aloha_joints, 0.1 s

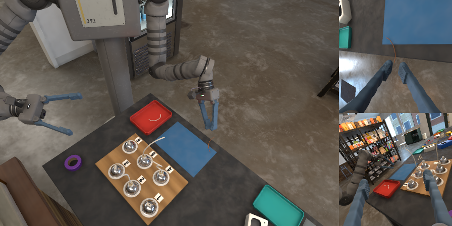R joints 20 54 -31 108 -57 51 -80, 497 -132 179, 24 97 -7, 94 -25 -25, 124. L joints 13 -4 26 119 41 -112 124, 548 387 40, 64 7 -77, -70 -37 -61, 15. Camera 1002 81 756, -61 16 -78, 21 98 4
[0.230, -0.074, 0.452, 2.086, 0.717, -1.960, 2.159, 0.12, 0.346, 0.951, -0.544, 1.883, -0.994, 0.897, -1.389, 1.00]

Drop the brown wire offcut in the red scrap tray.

[0.228, -0.063, 0.449, 2.058, 0.707, -1.924, 2.147, 0.12, 0.346, 0.951, -0.545, 1.882, -0.994, 0.897, -1.388, 1.00]
